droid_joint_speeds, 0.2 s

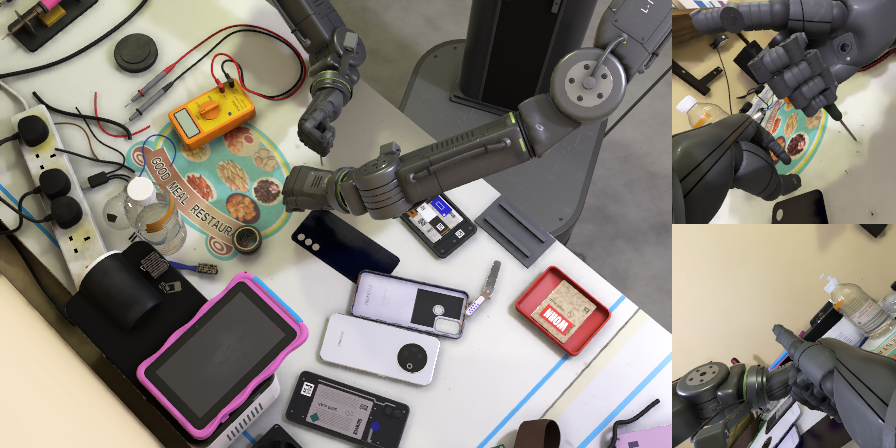R joints 13 57 -68 109 91 58 39, 453 -181 125, 64 76 11, 75 -65 15, 0, tips 59 78 67, 19 36 49, 5 34 43, -10 34 39, -23 30 41. L joints 64 -11 -92 41 113 -38 -60, 500 -225 38, 0 -21 -98, 0 98 -21, 6, tips 12 -26 105, 13 -52 105, 5 -37 62, -8 -34 56, -18 -33 50. Torso joints 717. Base. Camera 1045 67 1380, -36 -16 -92, -34 94 -3

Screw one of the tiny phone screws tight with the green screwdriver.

[0.00, 0.04, 0.02, 0.08, 0.05, -0.02, -0.06, 1.00, 0.000, 0.000, 0.000, 0.000, 0.000, 0.000, 0.000, 0.000, 0.000, 0.000, 0.000, 0.000, 0.000, 0.000, 0.000, 0.00, 0.00, 0.00, 0.00, 0.00, 0.00, 0.00, 0.93, 0.000, 0.000, 0.000, 0.000, 0.000, 0.000, 0.000, 0.000, 0.000, 0.000, 0.000, 0.000, 0.000, 0.000, 0.000, 0.000, 0.000, 0.000, 0.00]
